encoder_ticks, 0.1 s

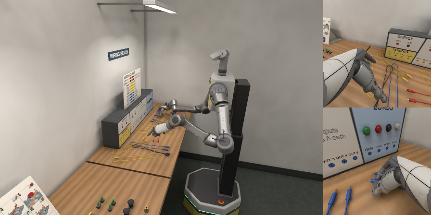R joints 8 21 -20 96 -8 -54 92, 660 -282 21, 44 41 -80, 68 -73 0, 0, tips 18 38 122, 19 61 124, 7 47 70, -11 45 63. L joints -17 53 -2 136 26 -57 85, 487 394 184, 34 -49 -80, -82 -57 1, 73, tips 9 10 133, 17 -112 134, 7 -47 81, -10 -44 71. Torso joints 803. Base. Camera 133 1687 932, 22 -90 -37, -97 -25 2
2141,2286,1820,3141,1962,1431,3090,0,18,38,122,19,61,124,7,47,70,-11,45,63,1851,2652,2030,3597,2341,1394,3014,73,9,10,133,17,-112,134,7,-47,81,-10,-44,71,803,0,0,2048

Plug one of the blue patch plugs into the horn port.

2159,2275,1839,3186,1949,1328,3122,0,18,43,120,20,56,122,7,48,69,-11,45,62,1851,2651,2029,3596,2341,1395,3013,74,9,10,133,17,-112,135,7,-47,81,-10,-43,72,804,0,0,2048
